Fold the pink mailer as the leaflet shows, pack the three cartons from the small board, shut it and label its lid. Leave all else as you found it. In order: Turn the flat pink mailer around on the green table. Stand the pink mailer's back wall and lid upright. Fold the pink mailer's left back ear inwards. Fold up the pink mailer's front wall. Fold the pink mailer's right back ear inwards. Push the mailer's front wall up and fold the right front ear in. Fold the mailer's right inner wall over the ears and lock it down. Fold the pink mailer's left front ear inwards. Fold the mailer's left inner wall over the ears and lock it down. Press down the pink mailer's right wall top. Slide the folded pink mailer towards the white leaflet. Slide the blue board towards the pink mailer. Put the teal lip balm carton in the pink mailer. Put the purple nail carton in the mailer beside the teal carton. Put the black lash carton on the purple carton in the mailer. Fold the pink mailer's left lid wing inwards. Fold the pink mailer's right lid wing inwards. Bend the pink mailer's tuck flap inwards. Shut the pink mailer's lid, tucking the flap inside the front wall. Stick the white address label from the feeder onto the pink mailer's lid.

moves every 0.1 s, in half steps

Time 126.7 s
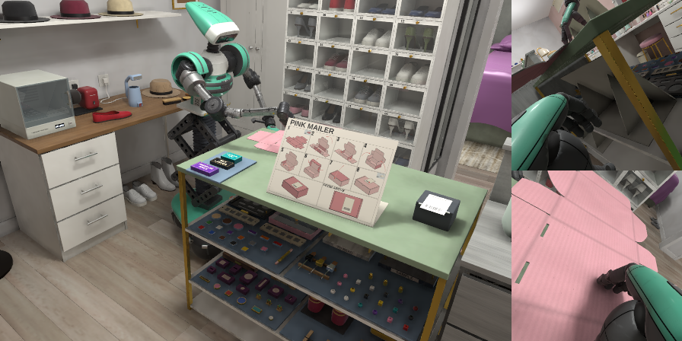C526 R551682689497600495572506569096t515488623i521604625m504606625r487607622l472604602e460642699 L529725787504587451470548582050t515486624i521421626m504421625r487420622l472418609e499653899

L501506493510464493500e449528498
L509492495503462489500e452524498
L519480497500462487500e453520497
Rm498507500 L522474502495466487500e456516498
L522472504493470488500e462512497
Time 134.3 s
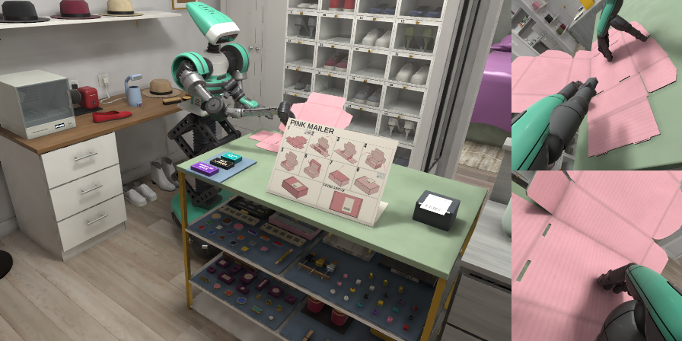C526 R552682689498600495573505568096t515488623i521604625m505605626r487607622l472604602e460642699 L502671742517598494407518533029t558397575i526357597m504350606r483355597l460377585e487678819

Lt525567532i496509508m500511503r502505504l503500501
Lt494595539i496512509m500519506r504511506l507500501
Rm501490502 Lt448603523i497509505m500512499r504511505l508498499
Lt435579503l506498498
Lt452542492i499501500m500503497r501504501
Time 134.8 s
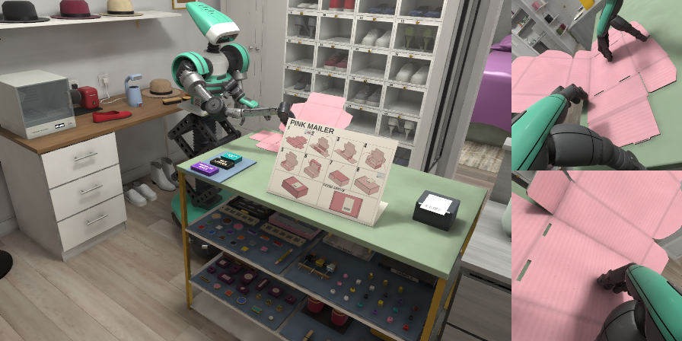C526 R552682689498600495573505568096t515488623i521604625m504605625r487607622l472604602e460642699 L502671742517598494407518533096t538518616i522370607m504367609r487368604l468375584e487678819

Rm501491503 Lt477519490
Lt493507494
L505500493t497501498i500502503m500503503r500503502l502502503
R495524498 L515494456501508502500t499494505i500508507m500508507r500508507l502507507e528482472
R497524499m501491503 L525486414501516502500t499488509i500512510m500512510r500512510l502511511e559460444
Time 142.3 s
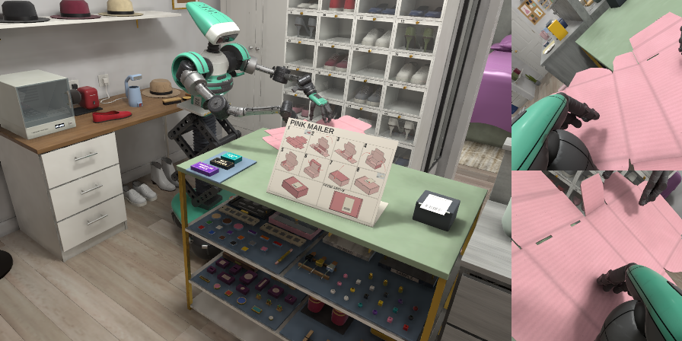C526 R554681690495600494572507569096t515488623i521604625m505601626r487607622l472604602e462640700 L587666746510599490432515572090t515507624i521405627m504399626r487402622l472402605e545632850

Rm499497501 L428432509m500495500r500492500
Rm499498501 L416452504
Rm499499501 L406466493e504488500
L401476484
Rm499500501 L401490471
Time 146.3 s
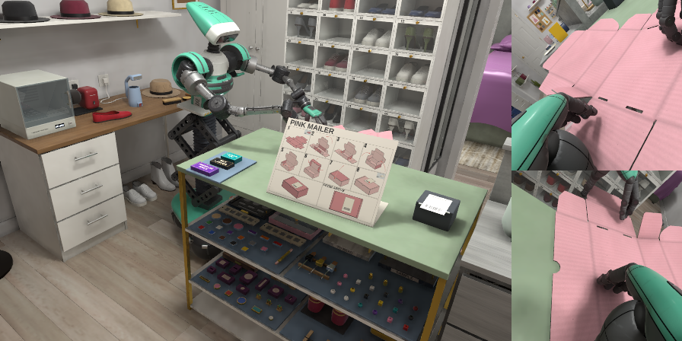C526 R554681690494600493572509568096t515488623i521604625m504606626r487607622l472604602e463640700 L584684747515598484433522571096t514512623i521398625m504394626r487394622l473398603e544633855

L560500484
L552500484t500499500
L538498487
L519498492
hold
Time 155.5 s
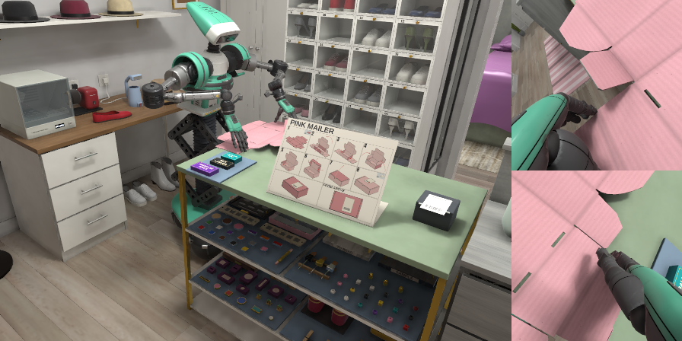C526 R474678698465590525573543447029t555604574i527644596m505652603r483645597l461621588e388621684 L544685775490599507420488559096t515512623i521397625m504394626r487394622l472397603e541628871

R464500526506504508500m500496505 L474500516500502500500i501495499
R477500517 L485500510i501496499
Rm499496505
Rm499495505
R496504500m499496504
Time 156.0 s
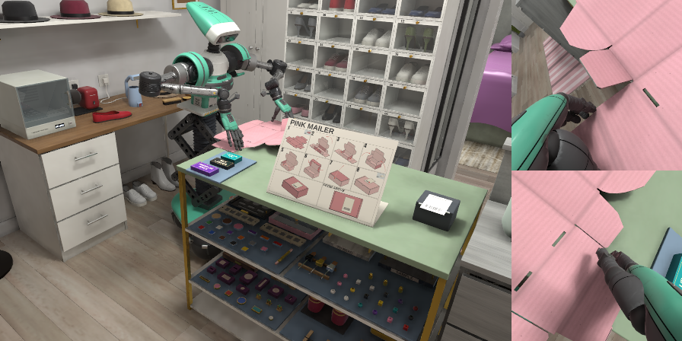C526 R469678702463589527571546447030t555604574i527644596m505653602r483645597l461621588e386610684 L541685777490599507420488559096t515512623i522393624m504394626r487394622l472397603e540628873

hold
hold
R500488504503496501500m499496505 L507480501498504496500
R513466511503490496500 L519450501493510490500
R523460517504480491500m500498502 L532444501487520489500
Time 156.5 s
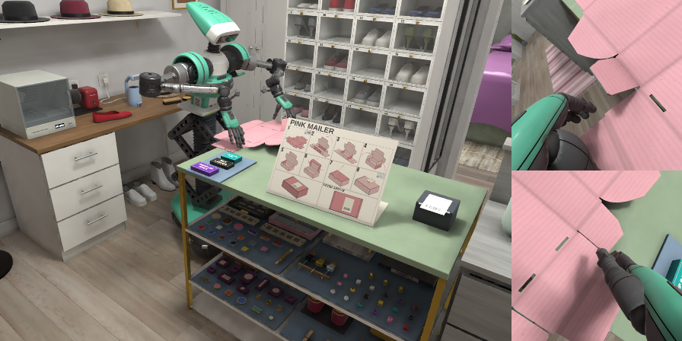C526 R470675702464589527573545449028t555604574i527644596m504650606r483645597l461621588e386610684 L543681777494600505422492562096t515512623i522394624m504394626r487394622l472397603e540626875

R528472524504472486500m500502497 L545464499485528490500
R532486526503468485500m501504496 L555484498486534491500
R536492526502466483500 L563492496487536493500
R536494529504466482500m500501498 L568492496487536493500
R536494529504466482500m500501498 L569492498486536491500
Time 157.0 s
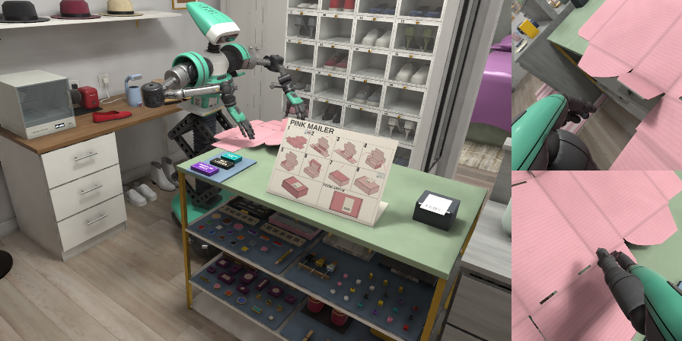C526 R480670710471594520591533477029t555604574i527644596m504653604r483645597l461621588e389622684 L559675776502600493446507584096t515512623i522394624m504394626r487394622l472397603e536622884

R534496530504464482500m500502497 L565494499486536491500
R534498530504464482500m500503497 L560498502486536491500
R534498530504466482500 L552498504485536492500e498490505
R531498529502466483500 L542500507486536494500
R528500528498466483500m500501498 L533498507486536496500
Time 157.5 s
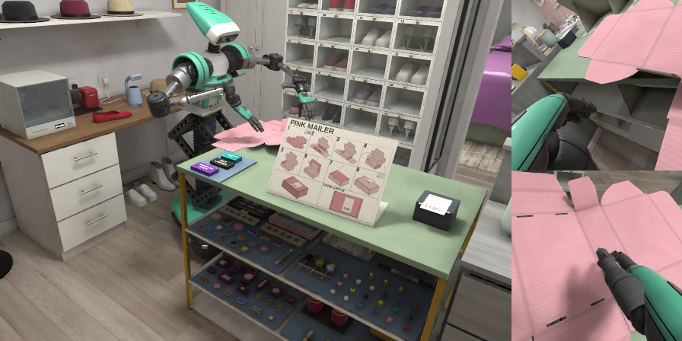C526 R489670717480597514598519508030t555604574i527644596m504654601r483645597l461621587e394633685 L573675776504598480476520595096t515512623i522394624m504394626r487394622l472397603e535620886

R526500527493468483500m500500499 L527500508486536499500
R525498525491468482500m500499501 L523498508487536500500
R523498526488468481500m500499501 L521500509487538500500
R521500527488468481500 L520500508485538501500
R521500527488468481500 L520500508485538501500
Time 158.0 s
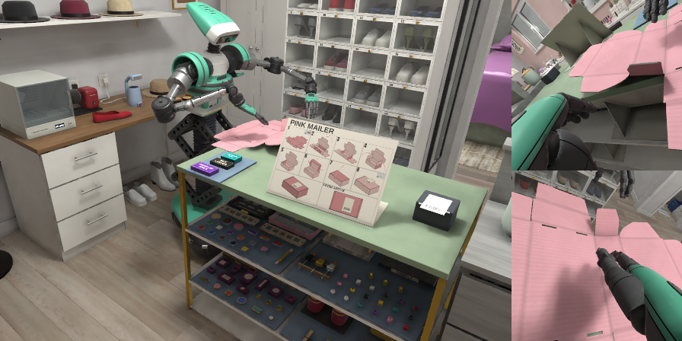C526 R495670723494600500593506535030t555604574i527644596m504653602r483645597l460622587e399640686 L579675778495595468507532594096t515512623i522394624m504394626r487394622l472397603e536624883

R518500526488468481500l499503497 L517498507485538501500
R518500525488468481500 L514500506487538500500
R516500526488468481500 L511502503488536502500
R516500526488468481500 L508502503488536502500
R512500519491476487500l500499501 L505502502491528500500
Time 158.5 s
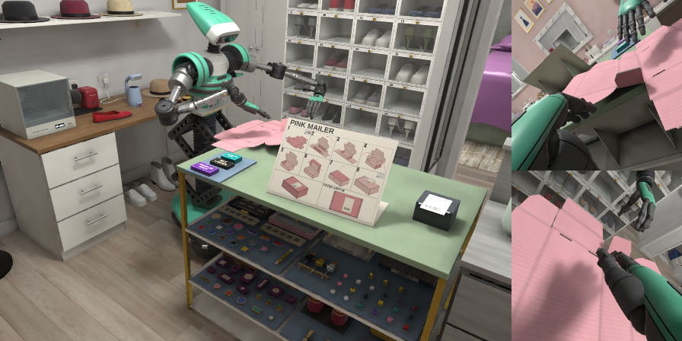C526 R500670730512599490580497561030t555604574i527644596m504653602r483645597l460624584e402644687 L581675779482590460536543582096t515512623i522394624m504394626r487394622l472397603e540631872

R505500509
R499500503499498498500 L500500500500502500500
hold
hold
Lt507496501i500498499m500499500
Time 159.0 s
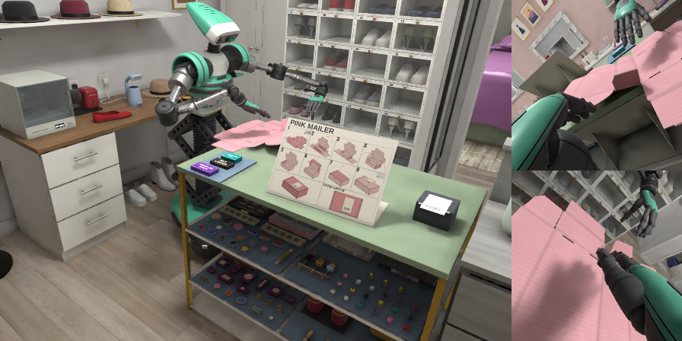C526 R501670730514598489578496562030t555604574i527644596m504653602r483645597l460623585e402644687 L581675779481590460538544581096t515512623i522394624m504394626r487394622l472397603e541632869

Lt537473501i501490495m500490498r500496498l499498499
Lt558443487i503474485m500477494r499488496l497494496
Lt551418467i504468478m500463484r497471485l492487490
Lt512412453i504478483m501469483r496468480l490485488
Lt484435462i502490490m501477484r496477483l491486487
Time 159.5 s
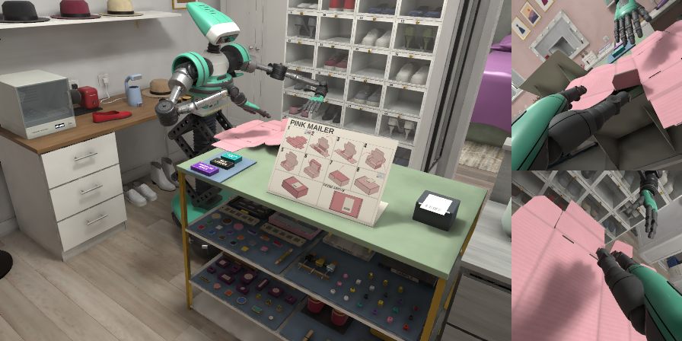C526 R501670730513599489578496562030t555604574i527644596m504653602r483645597l460623585e402644687 L581675779481590460538544581045t576418587i526362603m504355610r484362605l464385594e541632869

Lm500489490r498490490l495492491
Li501495494m500494494r499496495
Lt493496499m500499498l499497497
Rt506497501i499499501 Lm500501500l499499498
Rt526476511i498496505m500497503r500499501l501500500 Li500499499m500501500l499496495
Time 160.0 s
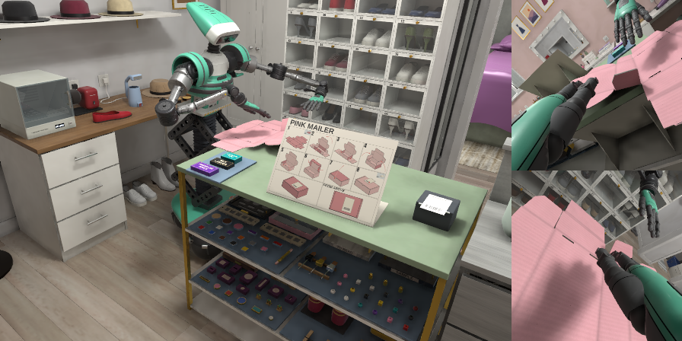C526 R501670730513599489578496562031t558602575i527643597m504653602r483645597l460623585e402644687 L581675779481590460538544581027t556396575i527357597m504351607r483356598l461381590e541632869

Rt529443527i496491508m500489506r502496504l502500500 Lm500501500l499497496
Rt506411539i495488509m500483506r503492505l505501499 Lt501500500m500495494
Rt461397530i496490506m500485502r504491505l508502499
Rt433411508r503491503l507501499
Rt447447494m500495499 Lt497499500
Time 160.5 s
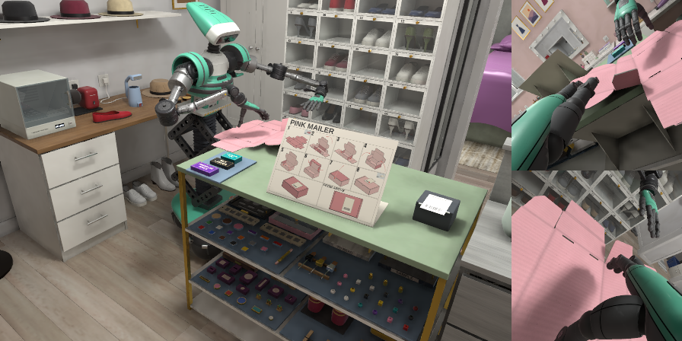C526 R501670730513599489578496562096t546489618i521630607m504634608r487634603l468624584e402644687 L581675779481590460538544581028t557397575i527356597m504350607r483356598l461380589e541632869

Rt471475489m500496500r501497501l502501499
Rt490491493l501501499
Rt499496496 Lt501500500
Rt496499498
R500500500t498500499 L500502500e501492497
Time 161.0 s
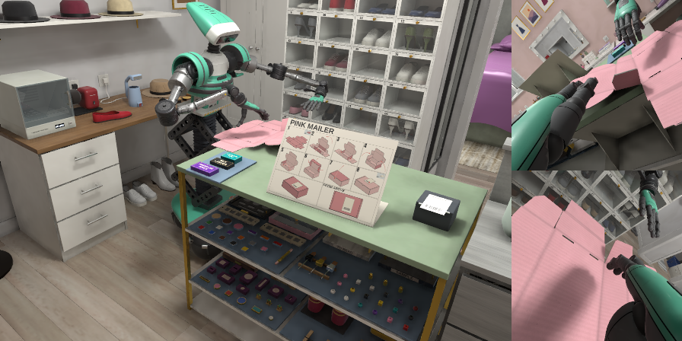C526 R501670730513599489578496562096t516464607i521630607m505630608r488631604l469625583e402644687 L581675779481590460538544581028t556396575i527356597m504350606r483356598l461380589e541632869

Re496490505 Lt501500500e499486494
Re492482506 Le497482490
Re490480507 L498500501e494484489
R500500500e492482506 L498498501t497499500e495486491
R500500500 Le497492495
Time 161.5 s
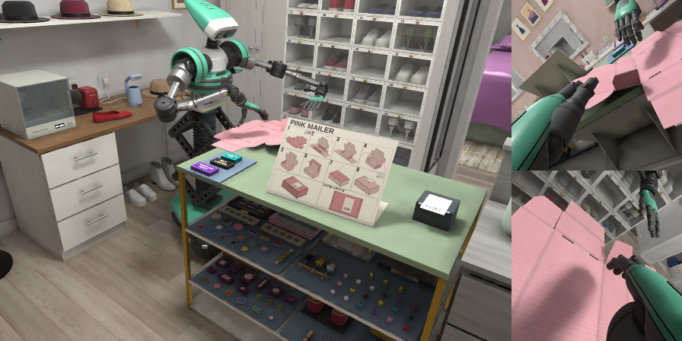C526 R501670730513599489578496562096t515464606i521630607m505630608r488631604l469625583e401640688 L581675779481590460539544581028t556396574i527356597m504350606r483356598l461380589e540628867

R500500500
Lt501500500
hold
hold
Lt501500500
B497497495
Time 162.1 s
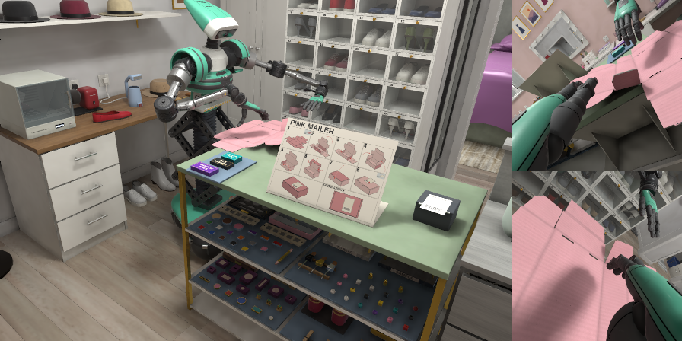C526 R501670730513599489578496562096t515464606i521630607m505630608r488631604l469625583e400640688 L581675779481590460538544581028t556396574i527356597m504350606r483356598l461380588e540627867

B490490484
Lt497499500 B485484475
Lt496499500 B485484475
Lt497499500 B491491484
Lt502501500
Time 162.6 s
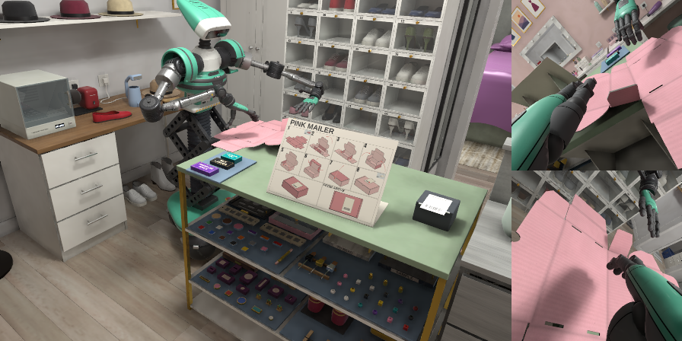C526 R487670724513598489582496557096t515464606i521630607m505630608r488631604l469625583e385640689 L571674768479590462544543579027t553395574i527356597m504350606r483356598l461380588e536627858

Lt502501500
hold
hold
hold
hold
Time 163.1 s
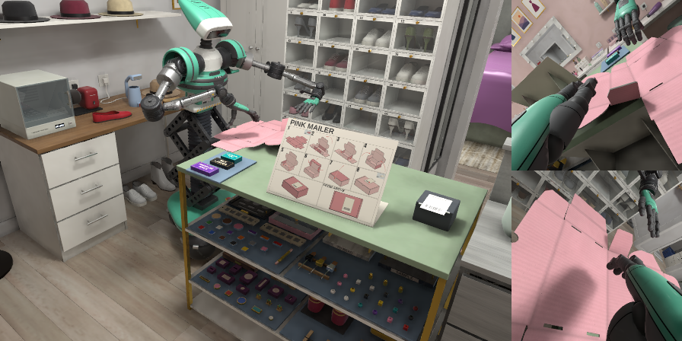C526 R488670724513599489582496557096t515464606i521630607m505630608r488631604l469625583e385640689 L571675768479590462544544578028t555396574i527356597m504350606r483356598l461379588e536627858

hold
hold
R534504525493490495500t500504504i500496504m499496504r500495504l501497504 L533522523498494501500
R560508550485482488500t500510509i500490509m499490509r500489509l503492509 L557540544498488501500
R572514559481478485500t500511510i500488510m500488510r500487510l503491510 L558554546498484501500
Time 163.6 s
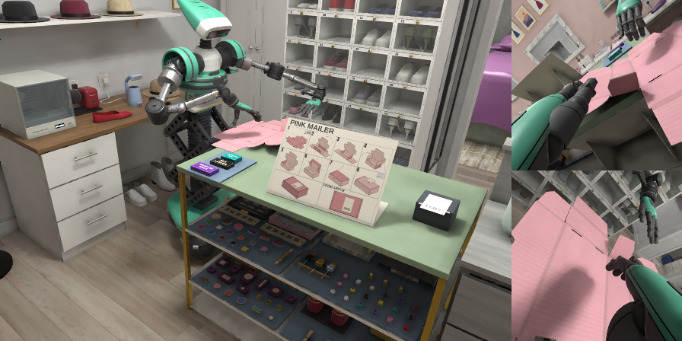C526 R494671729517597485578496562096t515467610i521626611m504627612r488627608l470622587e392646691 L577679772480590460540545580028t555396574i527356597m504350606r483356598l461379588e536629857

R562516553481478485500t500510507i500487509m500487509r500488509l502490510 L545556533498484501500
R545520542481478485500t501507504i500486509m500487508r500488508l500489509 L524560515496484497500
R530522532482478483500i500487507m500488507r500488507l500489509 L504560495494486494500
R518530522480484479500t500504502i500487506m500488505r500487505l500490507 L485562472492486493500
R509536518479490477500t500504502i500486503m500488502r500487502l501490506 L477560456491486491500
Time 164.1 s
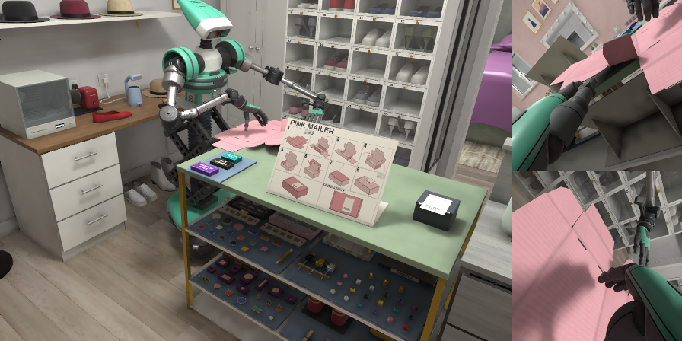C526 R505676738533591474566498575096t515479618i521607623m504609624r488609620l472607600e402653695 L583693775486588455531547583028t555396574i527356597m504350606r483356598l461379588e533636855

R504538512484494483500t500506503m500489500r500489500l501490505 L482540466
R501534506490496489500t500508504i500490500m500488500r500488500l500491504
R500532500t500508504i500497500m500495500r500495500l500493503 L499500498
R500530500t500510503i500496499m500494500r500494500l500496502 L496500493499500498500
R500526496t500510502i501496500m500496500 L488502456498502496500
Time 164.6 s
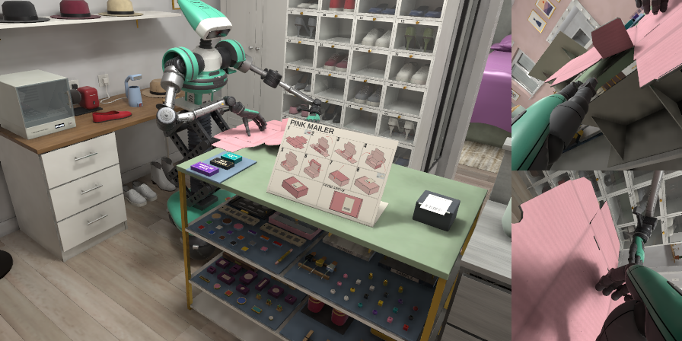C526 R507683740545583468562497578088t515490624i518593625m504593625r488593621l472593608e398655698 L580699769492587452529549582028t555396574i527356597m504350606r483356598l461379588e531640855

Rt500508501 L477506415495504496500
Rt501512501 L469506399495504496500
Rt502508501 L465504408496504497500
Rt503508501 L459500418498504496500m500501500
Rt504508501 L456500426499504498500m500497496l500501500e499504469
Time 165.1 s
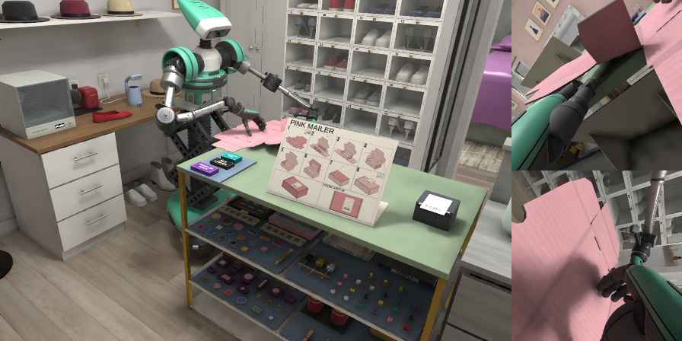C526 R507683740546583468562496578081t511496623i517593624m504590625r488590621l473592608e398655698 L572700747493586449534550580028t555396574i527356597m504350607r483356598l461379588e531643843

L462500445503508501500m500496495
L472498465506512503500
Rt504509501i503494501m500498500 L480498488514518504500l499496495
Rt504523501i503487501m500494500 L484494504519524506500
Rt505534499i503480500m500491499 L485482515521526505500l499496495
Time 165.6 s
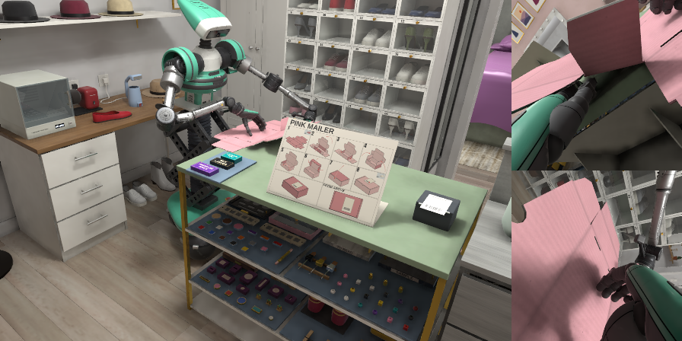C526 R507683740546583468562496578077t511499624i517593624m504589625r488590621l473592608e398655698 L564700740486589456541546579028t555396574i527356597m504350606r483356598l461381590e532640835

Rt505530499i503482501m500494500 L483470516520524503500m500501500
Rt505515499i503486501m500499500 L477456521517520498500m500497496
Rt504498500i503491501m500503500 L468450526512516496500
R497522490t503490501i503494501m500504500 L456456532506514499500t500499499e514474561
Rt503487501i503495501m500504500 L447470537503512501500
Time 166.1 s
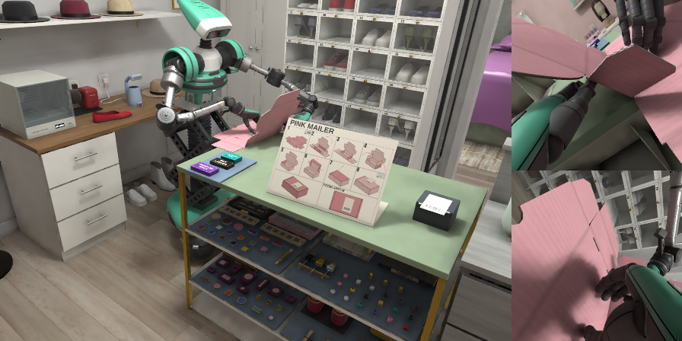C526 R507683741546583469562495578047t512525623i518589625m504584625r488590621l473592608e398655698 L556690747480594472556534575028t553396575i527356597m504350606r483356598l461380588e536634841

Rt503486502i503496501 L442490540501510502500t501499499
Rt504487501i503497500m500502500 L445506538t504501499
Rt504489501i503497501 L466510525t507502499
Ri503498500m500502500 L488506507t509502499
Rt504492501i503498501 L525498480499500498500t509502499
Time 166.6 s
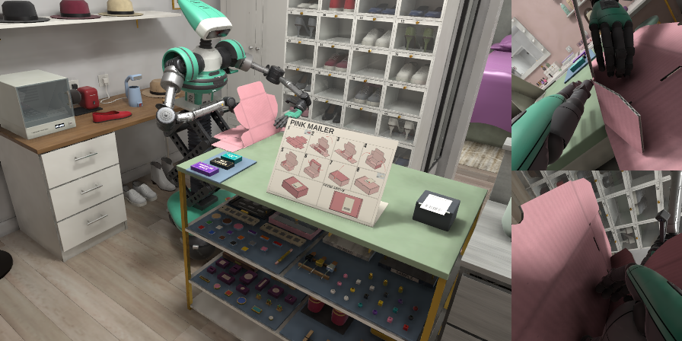C526 R507683741546583468562496578061t511513624i518591625m504588625r488590621l473592608e398655698 L545689754478594474559534573026t550394574i527356597m504350606r483356598l461380588e535633853

Rt505493500 L556492464499498498500t508502499
L567498490t507503500
Rt505494500 L565508533500498500500t505502500e503492494
Ri503497501 L563516568500496500500t508503500m500501500e502492521
L564516582t502501500m500497496e499494528
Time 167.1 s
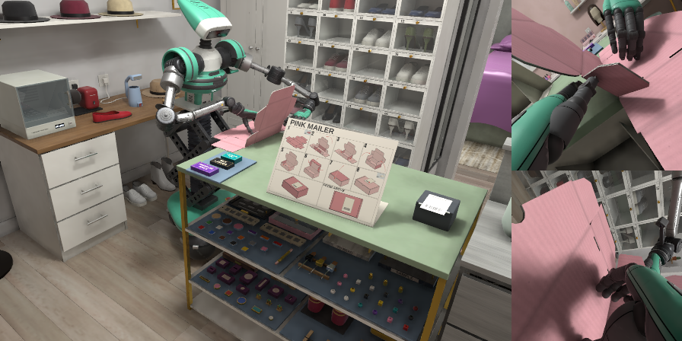C526 R507683741546583468562496578065t511510624i518591625m504589625r488590621l473592608e398655698 L560689758479594473557534574028t559397574i527356597m504350607r483356598l461380588e536632847

L558514580500494500500t498499501m500496495e498496530
L547508572500492500500t496499501
Rt504496500 L512504561500492500500
L476496549500494500500t496499500
L452490541t496498500
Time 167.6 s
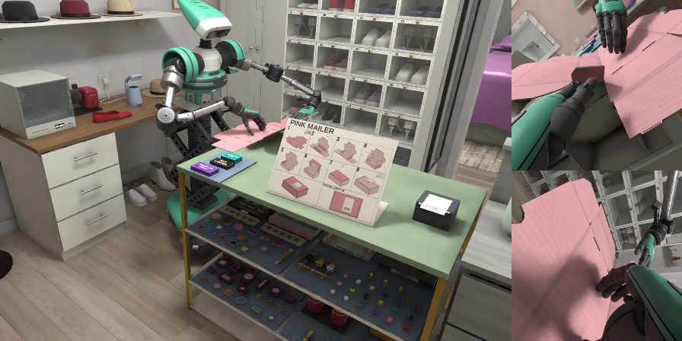C526 R507683741546583468562496578066t511509624i518591625m504589625r488590621l473592608e398655698 L566691776481594471553535577028t556396575i527357597m504350606r483356598l461379588e534631860

L445488533500496500500t499500500m500501500
L441490522t501500500m500497496
L439494509501500502500
L441496491e492486527
L445498473t501500500e498490510
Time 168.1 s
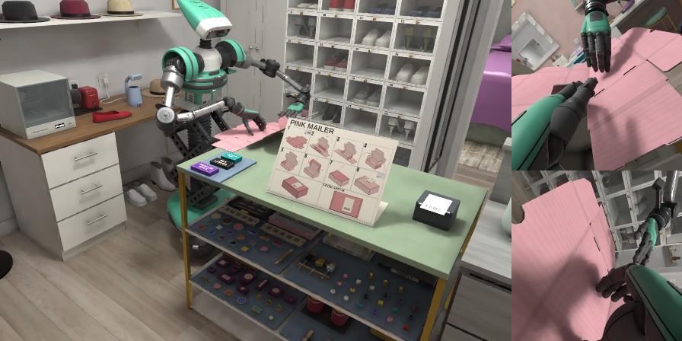C526 R507683741546583468562496578066t511508624i518591625m504589625r488590621l473592608e398655698 L550688780481594471552534578028t555396574i527357597m504350607r483356598l461379588e529627875

L452498455m500496495
L462500450t501500500m500496494
L479502464m500496494
L497500490502500499500t501500500m500496493
L524490533505498497500m500496493
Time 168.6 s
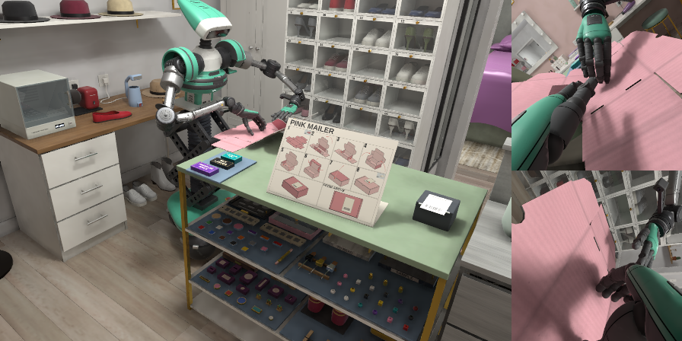C526 R507683741546583468562496578066t511509624i518591625m504589625r488590621l473592608e398655698 L542688772481594471552534578028t557396574i527357597m504349606r483356598l461379588e530628873

L546480566508496494500m500496493
L557470574511494492500t498499500m500497493
R500516491 L557460565514496493500m500500499
R500482482502502512500 L554448551518498491500m500500499
R501446472508504519500 L553436540523498488500t501500500m500500501
